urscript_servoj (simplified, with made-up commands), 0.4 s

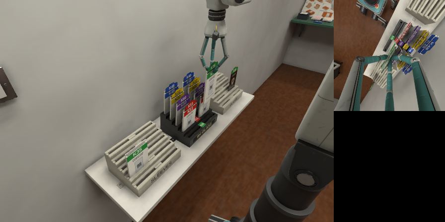R joints 104 65 -107 134 91 -87 69, 424 -271 324, -2 -6 -100, 100 0 -2, 2, tips 0 -11 199, 5 3 198, -3 3 199. Torso joints 473. Base. Camera 65 448 698, 51 -61 -60, -76 -65 0
servoj([1.8225, 1.1377, -1.8735, 2.3471, 1.5880, -1.5129, 1.1970])
rq_move(252)
set_thumb([0.000, -0.011, 0.199])
set_index([0.005, 0.003, 0.198])
set_middle([-0.003, 0.003, 0.199])
set_torso([0.473])
set_base([0.000, 0.000, 0.0000])

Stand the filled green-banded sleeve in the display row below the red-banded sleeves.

servoj([1.6646, 1.1576, -2.0220, 2.3049, 1.3401, -1.3534, 1.1777])
rq_move(249)
set_thumb([0.000, 0.003, 0.194])
set_index([-0.008, -0.005, 0.192])
set_middle([0.009, -0.009, 0.192])
set_base([0.000, 0.000, -0.0002])
